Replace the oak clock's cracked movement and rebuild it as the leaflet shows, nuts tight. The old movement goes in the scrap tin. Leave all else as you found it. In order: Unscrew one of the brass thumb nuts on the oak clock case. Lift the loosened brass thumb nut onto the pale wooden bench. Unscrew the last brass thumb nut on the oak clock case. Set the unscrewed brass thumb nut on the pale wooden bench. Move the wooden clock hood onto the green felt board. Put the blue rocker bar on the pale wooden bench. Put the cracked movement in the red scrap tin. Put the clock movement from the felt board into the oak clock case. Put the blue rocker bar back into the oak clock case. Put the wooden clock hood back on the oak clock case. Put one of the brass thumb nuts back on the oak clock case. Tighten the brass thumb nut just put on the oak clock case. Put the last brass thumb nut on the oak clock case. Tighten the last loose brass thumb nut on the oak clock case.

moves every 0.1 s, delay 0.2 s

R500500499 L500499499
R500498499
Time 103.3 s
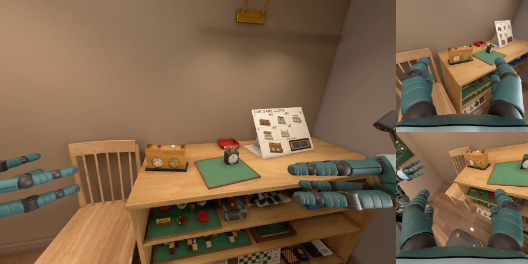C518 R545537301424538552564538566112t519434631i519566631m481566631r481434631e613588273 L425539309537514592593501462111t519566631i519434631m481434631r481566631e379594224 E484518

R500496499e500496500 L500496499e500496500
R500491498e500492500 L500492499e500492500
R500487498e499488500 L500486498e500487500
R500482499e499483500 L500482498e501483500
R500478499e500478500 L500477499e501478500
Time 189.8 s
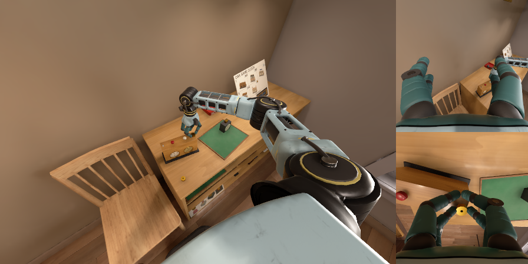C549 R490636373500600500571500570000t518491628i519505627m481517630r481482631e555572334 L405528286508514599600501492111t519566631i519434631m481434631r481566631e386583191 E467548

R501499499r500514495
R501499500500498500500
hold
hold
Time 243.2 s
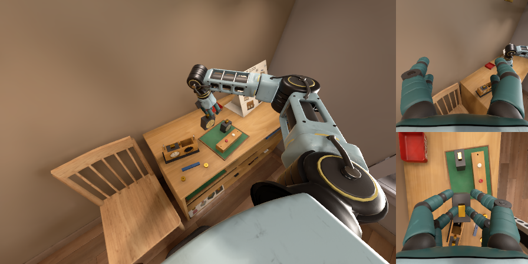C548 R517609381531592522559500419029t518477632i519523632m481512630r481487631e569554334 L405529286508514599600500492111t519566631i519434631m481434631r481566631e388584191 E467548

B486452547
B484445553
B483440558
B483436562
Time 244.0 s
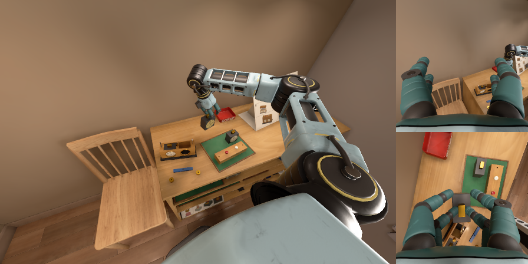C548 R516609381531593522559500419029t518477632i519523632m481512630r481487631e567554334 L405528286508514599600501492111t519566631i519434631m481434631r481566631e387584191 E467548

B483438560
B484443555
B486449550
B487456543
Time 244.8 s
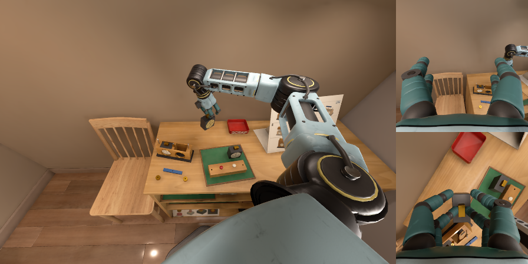C549 R516609381531593522559500419029t518477632i519523632m481512630r481487631e566554334 L404528286508514599600501492111t519566631i519434631m481434631r481566631e386584191 E467548

hold
hold
hold
hold
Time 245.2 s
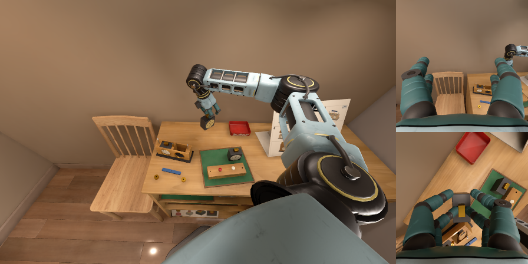C549 R516609381531593522559500419029t518477632i519523632m481512630r481487631e566554334 L404528286508514599600501492111t519566631i519434631m481434631r481566631e386584191 E467548

hold
hold
hold
hold
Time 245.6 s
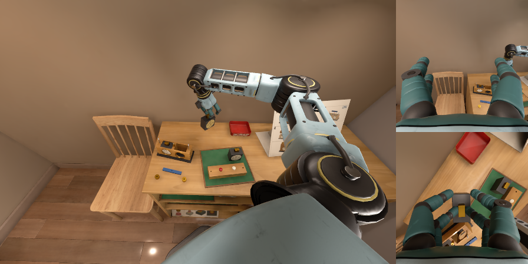C549 R516609381531593522559500419029t518477632i519523632m481512630r481487631e567554334 L405528286508514599600501492111t519566631i519434631m481434631r481566631e386584191 E467548

hold
hold
hold
R511503504500498500500
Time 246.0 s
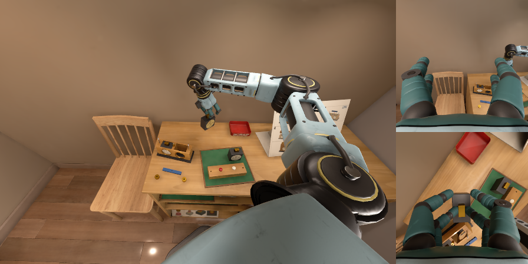C549 R516609381531593522559500419029t518477632i519523632m481512630r481487631e567554334 L405528286508514599600501492111t519566631i519434631m481434631r481566631e387584191 E467548

R522508509500495500500
R536515516500492501500
R546519521500490501500
R553522524500489501500
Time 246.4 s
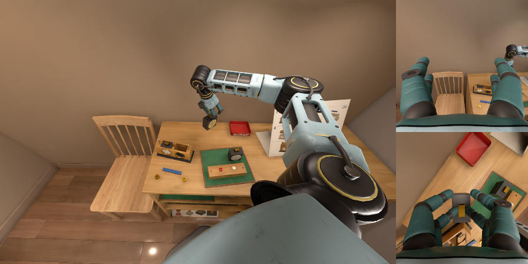C549 R521611383530593523561500421029t518477632i519523632m481512630r481487631e570554333 L405529286508514599600501492111t519566631i519434631m481434631r481566631e387584191 E467548

R556523525500489500500
R556523526500488500500
R556523526500488500500
R556523526501488500500
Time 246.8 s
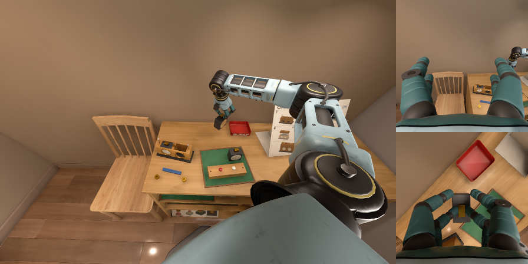C549 R538619392526593526571500429029t518477632i519523632m481512630r481487631e579556328 L405528286508514599600501492111t519566631i519434631m481434631r481566631e386584191 E467548

R557523526501488500500
R554522525501488500500
R550520523501489500500
R540516517502491500500
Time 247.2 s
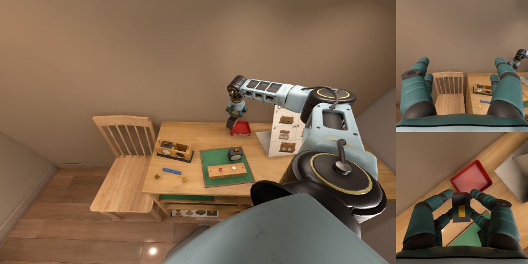C549 R558627401522593529580499440029t518477632i519523631m481512630r481487631e586557324 L405528286508514599600501492111t519566631i519434631m481434631r481566631e386584191 E467548

R529511512502494500500
R516505506502496500500
R507502503
hold
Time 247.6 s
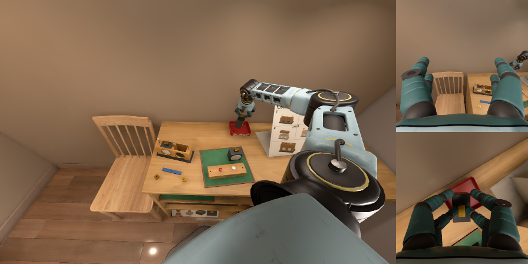C549 R571633407519593532586500449029t518477632i519523631m481512630r481487631e588559322 L405528286508514599600501492111t519566631i519434631m481434631r481566631e386584191 E467548

R500499499
hold
hold
hold
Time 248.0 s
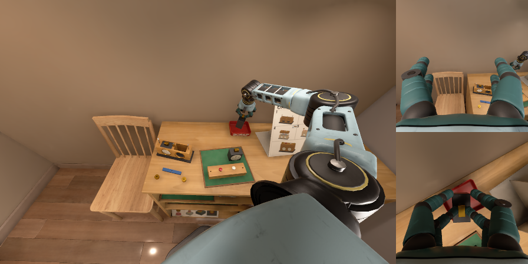C549 R572634408519593533586500450029t518477632i519523631m481512630r481487631e588559322 L405528286508514599600501492111t519566631i519434631m481434631r481566631e386584191 E467548

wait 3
R500505499498502498500
R501513500497504497500
R501520501498504497500
R500523500
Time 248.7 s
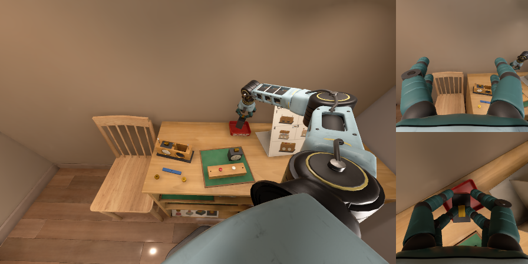C549 R572635408520593531586499449029t518477632i519523631m481512630r481487631e587559322 L405528286508514599600501492111t519566631i519434631m481434631r481566631e386584191 E467548

R500522499
R500519498e491504506
R500512498
hold
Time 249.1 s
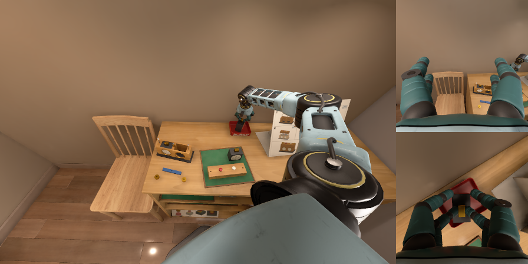C549 R572643408523593529584496446029t518477632i519523631m481512631r481487631e583562325 L405528286508514599600501492111t519566631i519434631m481434631r481566631e386584191 E467548

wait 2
Rm500491497r500509497
Rm500497499r500503499
R500498499t500499500i500501500m500501500r500499500
R500496499t500498500i500502500m500503500r500497500
R500486499t500499500i500501500
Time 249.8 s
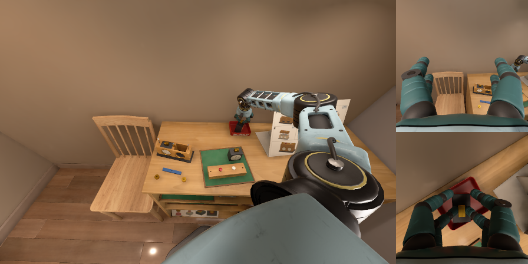C549 R572645408523593530584496446029t518477632i519523631m481512631r481486631e582562326 L405529286508514599600501492111t519566631i519434631m481434631r481566631e386584191 E467548

R500477499
R501472498t500501500i500499500
R500474498m500506500r500495500
R500482499t500501500m500507500
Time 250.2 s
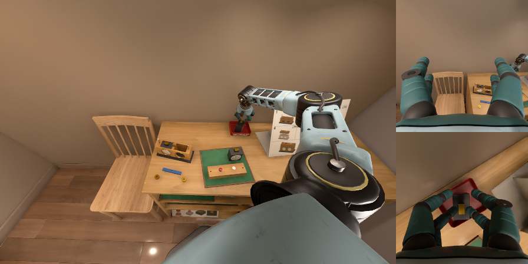C549 R572640408523593530584496446032t518476632i519524632m481515631r481484631e583561325 L405528286508514599600501492111t519566631i519434631m481434631r481566631e386584191 E467548

hold
Rr500497500
Ri500499499
hold
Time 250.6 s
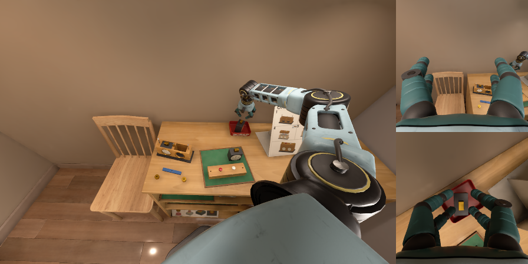C549 R572635408523593530584496446030t518477631i519523632m481521631r481479631e585559324 L405529286508514599600501492111t519566631i519434631m481434631r481566631e386584191 E467548

hold
B502505495
B504513487
B508523477
B511532468
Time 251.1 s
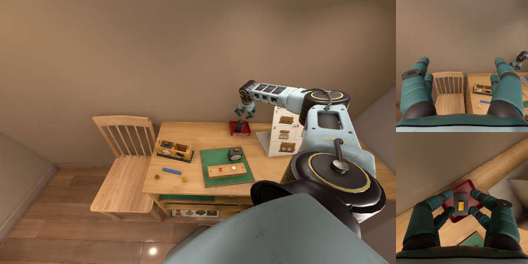C549 R572635408523593530584496446029t518477631i519522631m481522631r481478631e584559324 L405528286508514599600501492111t519566631i519434631m481434631r481566631e386584191 E467548

B515541460
B518548452
B520554446
B522558441
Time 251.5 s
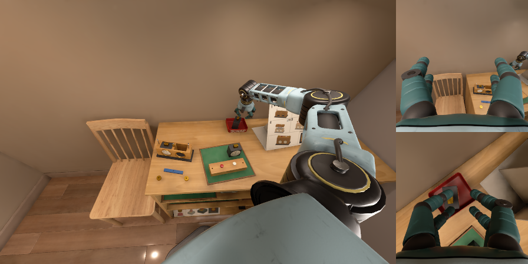C549 R571635408523593530584496446029t518477631i519522631m481522631r481478631e584559324 L404528286508514599600501492111t519566631i519434631m481434631r481566631e386584191 E467548

B524562437
B525564434
B526565434
B525564435
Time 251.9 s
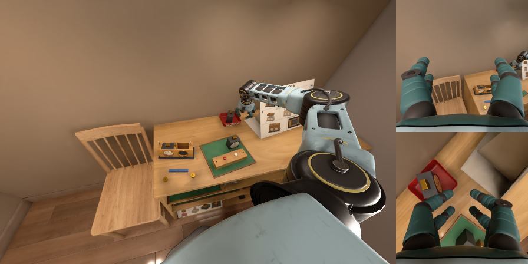C548 R572635409523593530584496446029t518477631i519522631m481522631r481478631e584559325 L404528286508514599600501492111t519566631i519434631m481434631r481566631e386584191 E467548

B524562437
R501500499 B523558441
B521554446
B518548452
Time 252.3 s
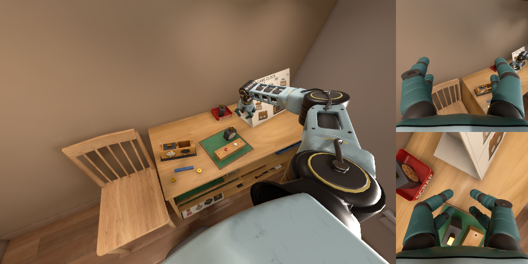C548 R572635409523593530584496446029t518477631i519522631m481522631r481478631e585559325 L405529286508514599600501492111t519566631i519434631m481434631r481566631e387584191 E467548

B514541459
B511532467
B508523476
B505514486
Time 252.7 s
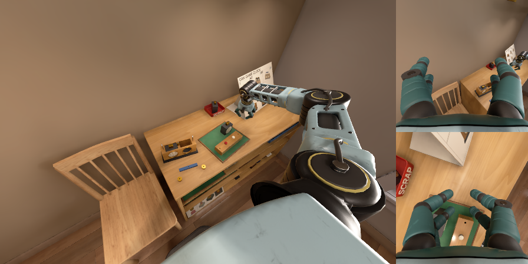C548 R573635408523593530584496446029t518477631i519522631m481522631r481478631e586559324 L405529286508514599600500492111t519566631i519434631m481434631r481566631e387584191 E467548

hold
hold
hold
hold
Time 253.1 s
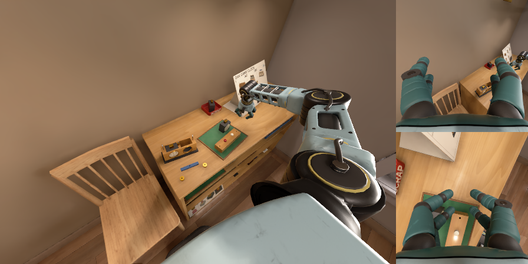C548 R573635408523593530584496446029t518477631i519522631m481522631r481478631e586559324 L405529286508514599600501492111t519566631i519434631m481434631r481566631e387584191 E467548

hold
hold
hold
hold
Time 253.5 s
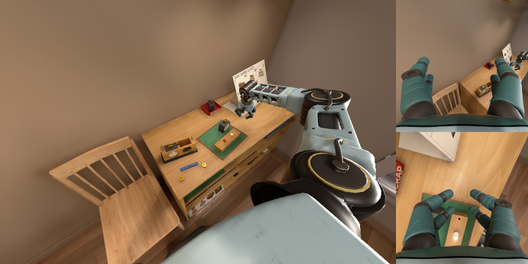C549 R572635408523593530584496446029t518477631i519522631m481522631r481478631e585559324 L405528286508514599600501492111t519566631i519434631m481434631r481566631e386584191 E467548

hold
R491500499500503500500
R479500500501506501500
R465501500501509501500
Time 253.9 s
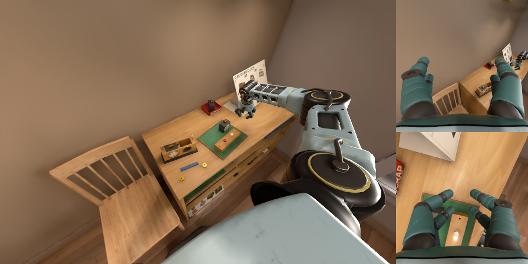C549 R572635408523593530584496446029t518477631i519522631m481522631r481478631e585559324 L405528286508514599600501492111t519566631i519434631m481434631r481566631e386584191 E467548

R456502501501512502500
R452502500501513502500
R454502500502513501500
R464501500502510501500
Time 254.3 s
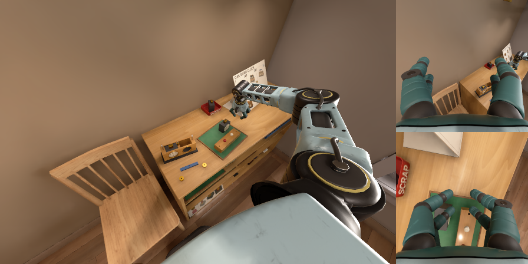C549 R563636409525593528579498439029t518477631i519522631m481522631r481478631e580560328 L405529286508514599600501492111t519566631i519434631m481434631r481566631e386584191 E467548

R474501499501507501500
R485500499
R492500499500502500500
hold
